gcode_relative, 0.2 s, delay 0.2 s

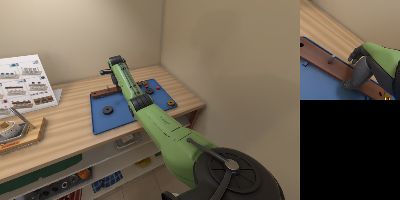R 767 -268 917, 0 0 -100, 97 -23 0, 64, tips 15 7 124, 24 86 125, 6 86 125, -10 40 66. Base. Head -38 41. Camera 117 -52 1352, 59 -46 -66, -61 -79 0

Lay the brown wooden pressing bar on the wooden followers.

G91 G1 X0.7 Y-0.7 Z-6.6 A0.0 B0.0 C0.0 S63.9
